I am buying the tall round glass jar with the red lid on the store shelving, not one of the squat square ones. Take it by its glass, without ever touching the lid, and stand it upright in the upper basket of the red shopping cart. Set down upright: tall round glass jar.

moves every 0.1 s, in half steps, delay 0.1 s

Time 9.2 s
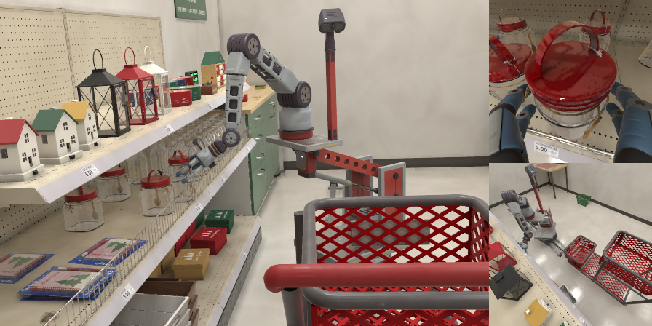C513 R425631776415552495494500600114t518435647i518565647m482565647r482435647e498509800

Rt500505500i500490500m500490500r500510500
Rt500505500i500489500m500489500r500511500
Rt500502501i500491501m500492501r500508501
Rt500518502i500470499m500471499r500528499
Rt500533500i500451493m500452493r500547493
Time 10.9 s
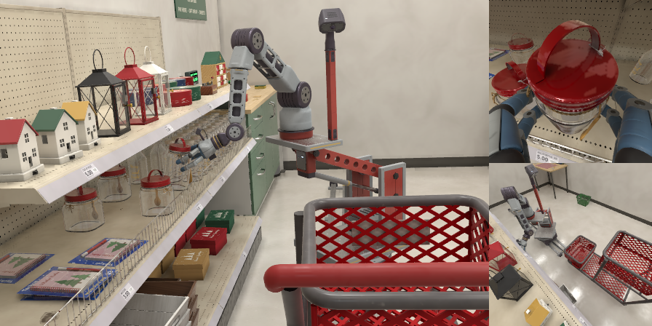C513 R426617775409540496494496600096t518444647i518556647m482551647r482450647e503503801

R528450497502502514500
R542462493502500510500
R556474491
R566486487
R572490485
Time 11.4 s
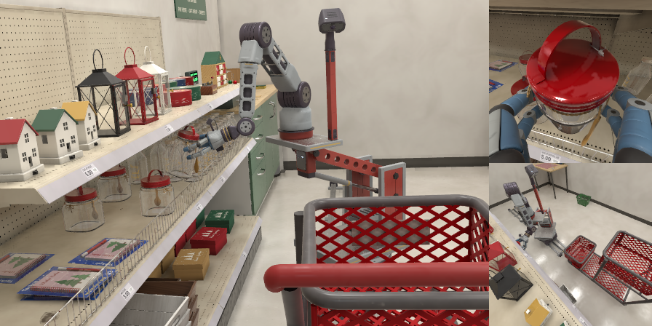C513 R438606773405530497494494600096t518444647i518556647m482552647r482450647e515497800

R582490482
R590482476500500500500
R589470468500494498500
R581460464500484494500
R557452465502474492500
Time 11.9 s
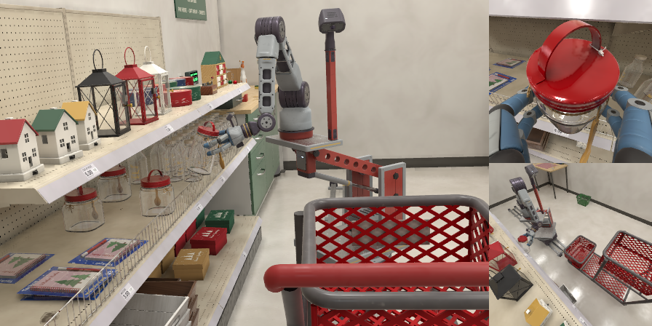C513 R459601766405531494491494599096t518444647i518556647m482552647r482450647e531491799

R531450467502466490500
R511450470502464490500
R507450472502462490500
R505450472504462490500
R505450472502462490500
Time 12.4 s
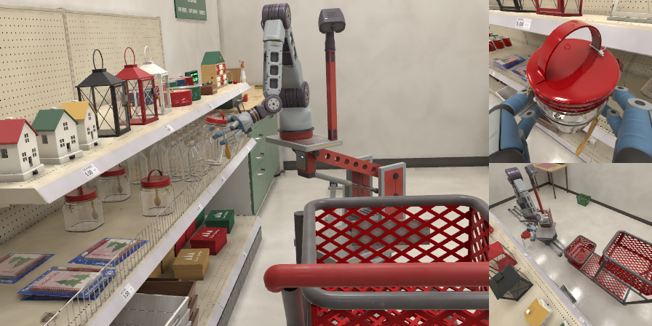C513 R466590758413539470465494593096t518444647i518556647m482552647r482450647e534480813

R503450472502464490500
R503452472502464490500
R503450472502462490500
R505450472502462490500
R504452474502466490500
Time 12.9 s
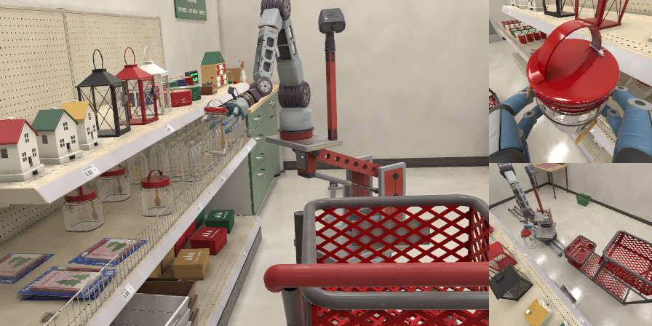C513 R467578750431547445436496576096t518444647i518556647m482552647r482450647e535471831

R502458476500468492500
R500466482500474494500
R500474486500482496500
R500486492500490498500
hold
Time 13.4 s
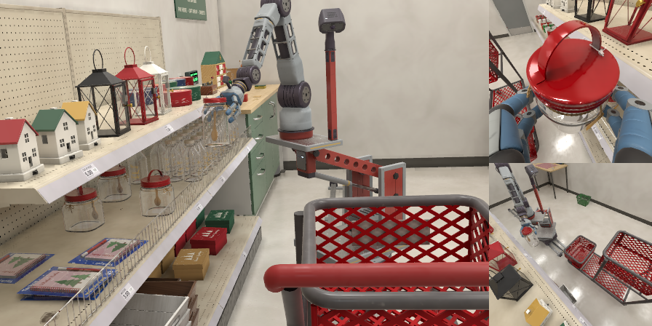C513 R469569744450552430418500558096t518444647i518556647m482552647r482450647e536468841

R500498500500500500500
hold
hold
hold
hold
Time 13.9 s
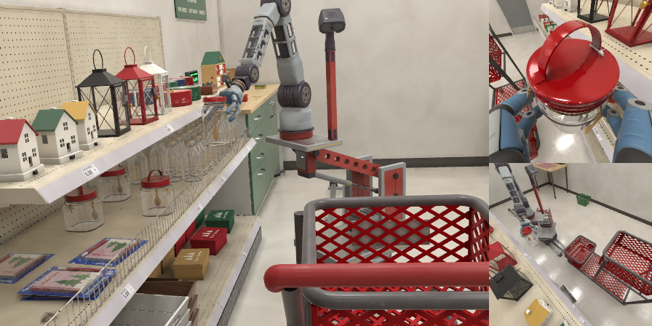C513 R468569744452553430418500557096t518444647i518556647m482552647r482450647e536467841

hold
B503503504
B507509514
B514516526
B520523538
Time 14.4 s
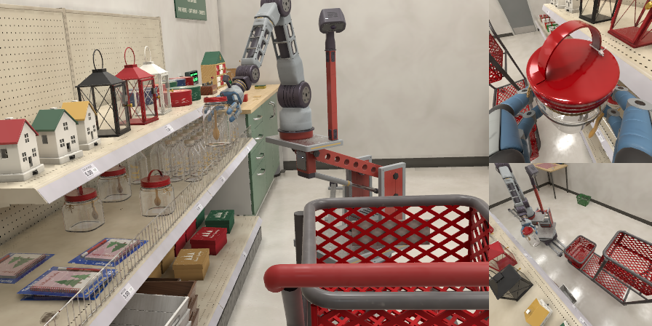C513 R470569740453552429417500555096t518444647i518556647m482552647r482450647e536467838

B527530548
B533535559
B540539567
B546541573
Rt500540494i500439484m500444484r500554484 B552541577
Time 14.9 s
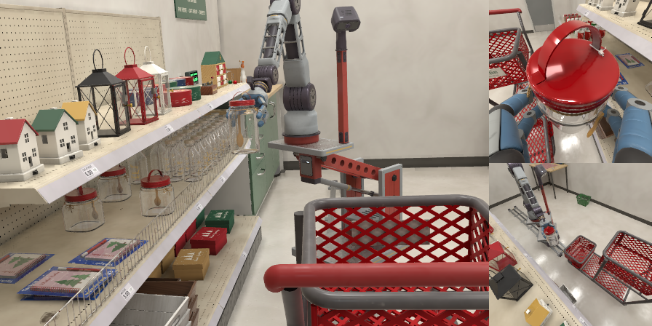C513 R503569689468552421407500537096t518444647i518556647m482552647r482450647e548467794

B556540581
B559538582
B561534582
B560529579
B558524574
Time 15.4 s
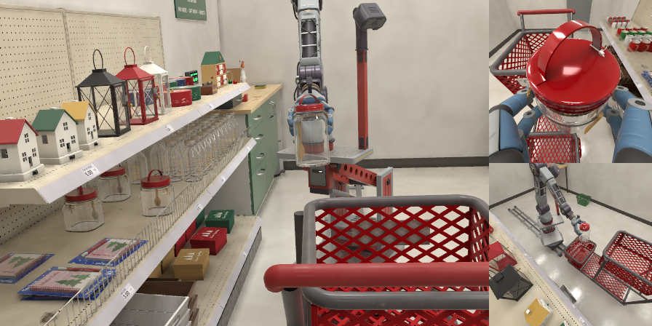C513 R554569630492553415400500509096t518445646i518556647m482552647r482451647e567467744

B553518567
B548513560
B540510551
B532507541
B523503529
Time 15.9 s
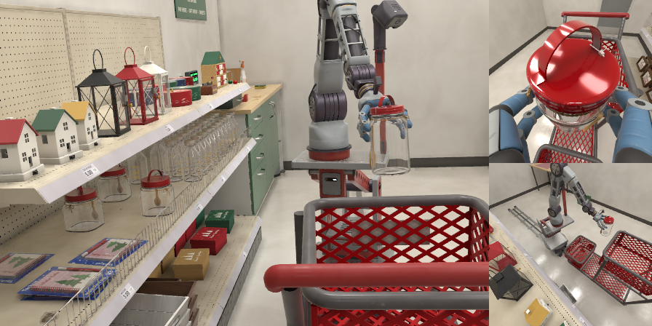C513 R597569598511553416401500487096t518445646i518556647m482552647r482450647e583467714

B513501517
hold
hold
hold
hold
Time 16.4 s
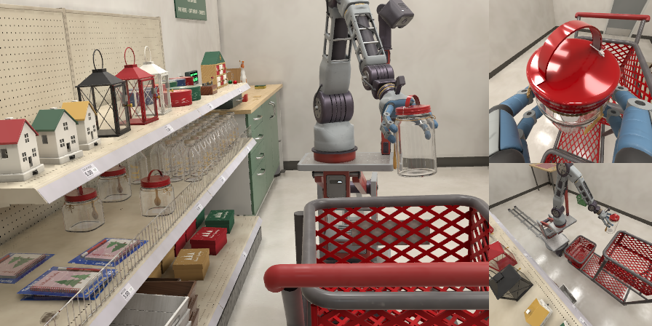C513 R605569594515552416402500482096t518445646i518556647m482552647r482451647e585467711

hold
hold
hold
hold
hold
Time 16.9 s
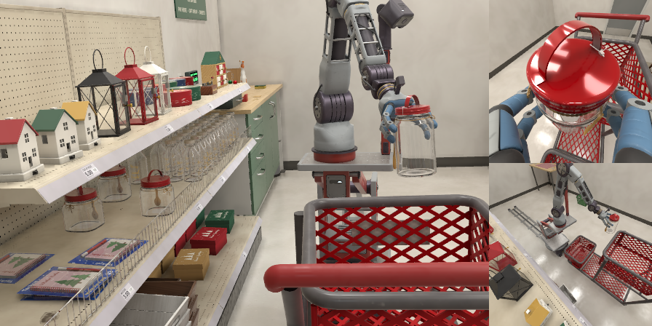C513 R605569594515552416402500482096t518445646i518556647m482552647r482451647e585467711

hold
R492498480500502500500
R482500456500504500500
R474502430500506500500
R469502416499508499500
R463502402499510499500
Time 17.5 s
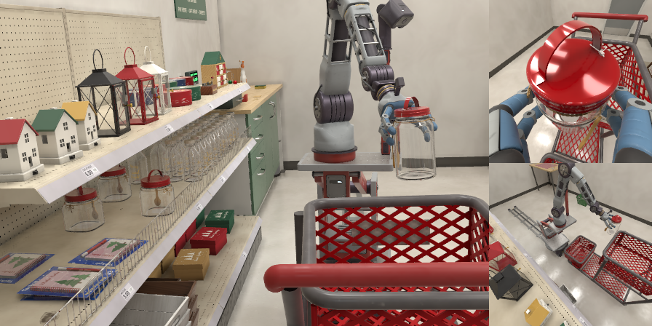C513 R601569584512553416401500485096t518445646i518556647m482552647r482451647e585471702

R460504396500510500500
R459502395499508501500
R460504396497508500500
R460510396497508500500
R465520398500508500500
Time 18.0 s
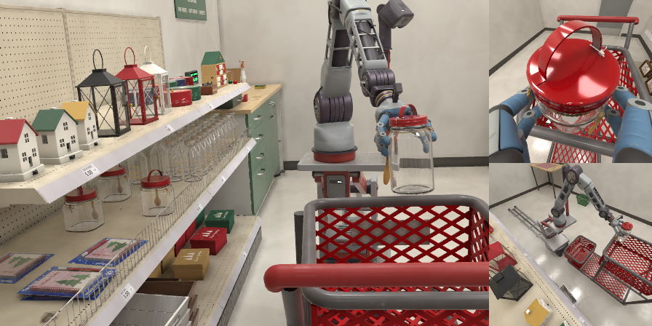C513 R591571557506552415400500493096t518445646i518556647m482552647r482451647e583481682

R470540403500506500500
R477558411
R481574418499504501500
R484578423
R486582425500502500500
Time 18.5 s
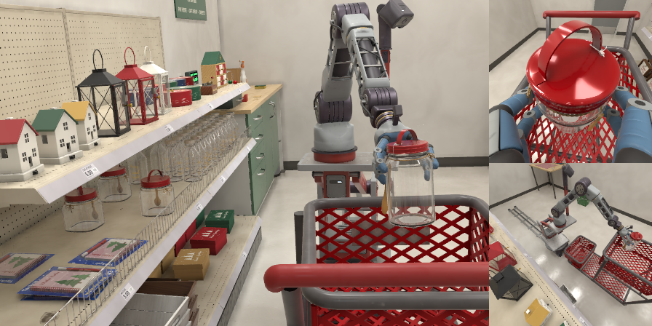C513 R584582535502553415400500497096t518445646i518556647m482552647r482451647e581495666

R486582425500502500500
R487582423
R488582425500502500500
R486582425
R486580425500502500500
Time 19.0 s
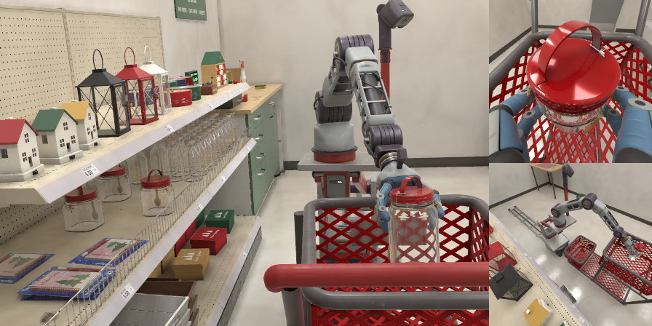C513 R580606513500554416400500499096t518445646i518556647m482552647r482451647e580526645

R484582426
R487580432499502499500
R492576452
R496568473
R499554490499500501500
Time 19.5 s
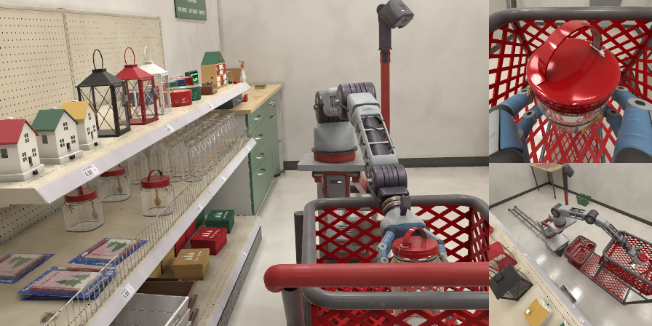C513 R576625498499555416400500501096t518445646i518556647m482552647r482451647e579555637

R500542497
R503528500
R501524501
hold
R500514503
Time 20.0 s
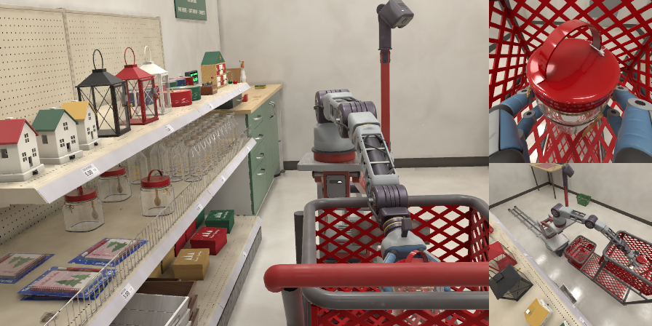C513 R576635496499554416400499501096t518445646i518556647m482552647r482450647e579566636

hold
hold
hold
hold
R500508503501500499500t500521500i500467498m500469497r500530497
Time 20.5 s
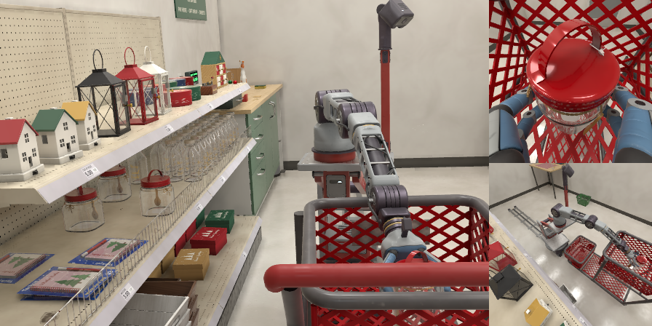C513 R576635496499554416400499501096t518445646i518556647m482552647r482450647e579566636

R500502503t499500500i500500501m500500501r500500501
Rt500499500i500501500m500501500
Rr500499500
R500502500t501500500
R500498503i500500501m500501500r500499500
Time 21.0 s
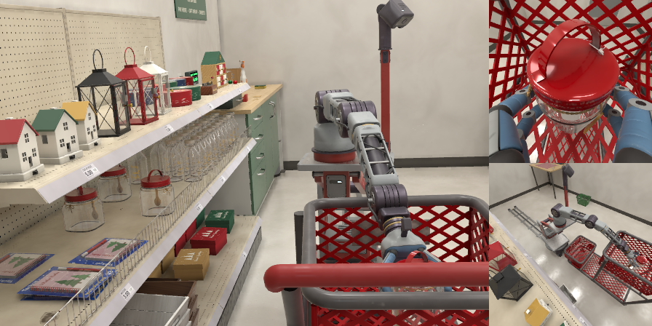C513 R576635496499555416400500501101t518442646i518559647m482554647r482448647e579566636

R498490510t500496500i500504500m500504500r500496500
R500480520t500493500i500508500m500509500r500488499
R500468534t500490500i500510499m500511499r500487499
R501456547t500490500i500511500m500512500r500487500
R501442552t500494501m500512500r500489500
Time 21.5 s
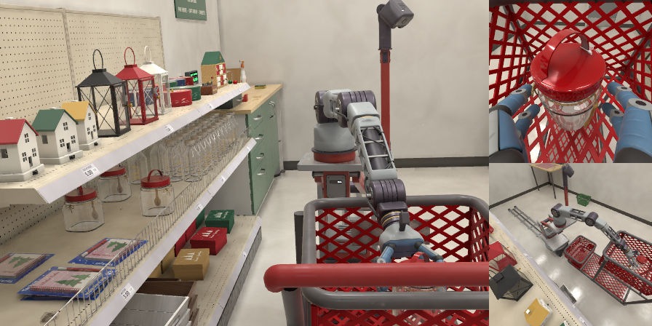C513 R576630501499554416400500501120t518432646i518568647m482564647r482436647e578549638

R501432552t500496501m500508500r500492500
R501420550
R501412547t500499500r500499500
R499406542
R499406542
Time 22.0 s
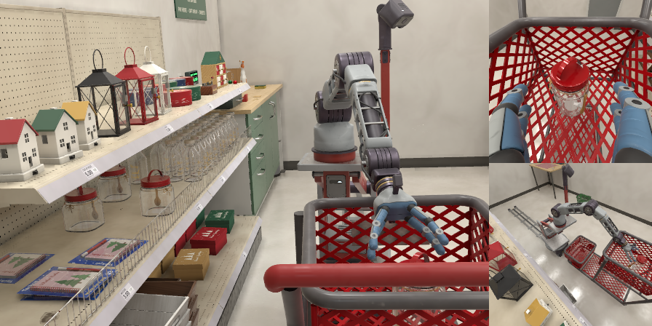C513 R576613513499554416400500501126t518426647i518574647m482574647r482426647e579527645

R498414538
R500426531
R500446523
R501460516
R500480508
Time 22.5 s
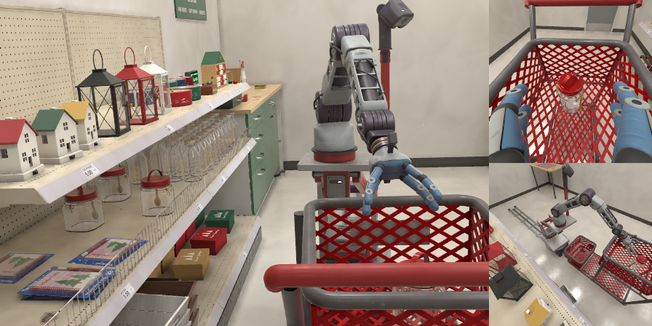C513 R576592523499554416400500501126t518426647i518574647m482574647r482426647e579507656

hold
hold
hold
hold
hold
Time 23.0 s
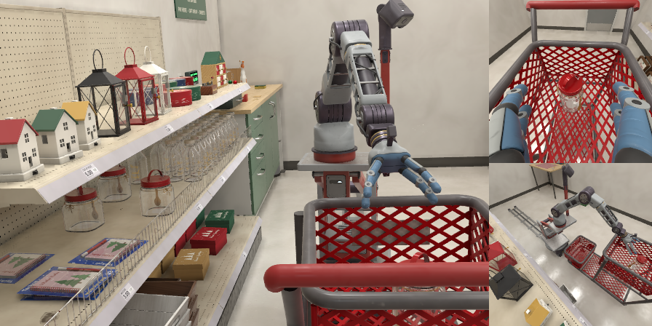C513 R576590524499555416400500501126t518426647i518574647m482574647r482426647e578506656

R501500501
R500500503
hold
hold
hold
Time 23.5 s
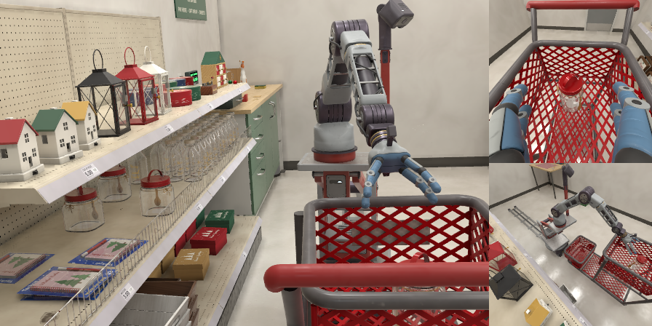C513 R576590524499555416400500501126t518426647i518574647m482574647r482426647e578506657

hold
hold
hold
hold
hold
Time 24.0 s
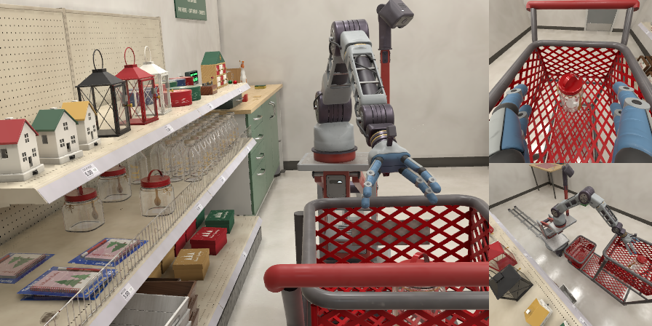C513 R576590524499555416400500501126t518426647i518574647m482574647r482426647e578506657

hold
hold
hold
hold
hold
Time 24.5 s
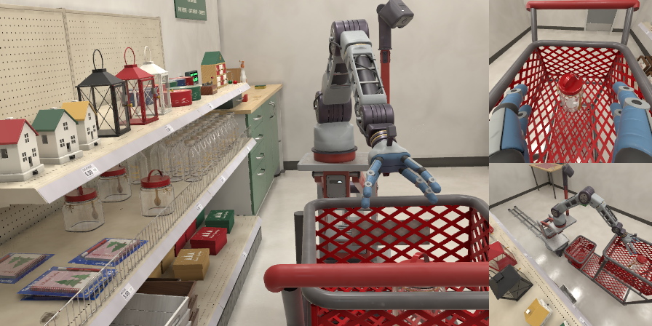C513 R576590524499555416400500501126t518426647i518574647m482574647r482426647e578506657

done
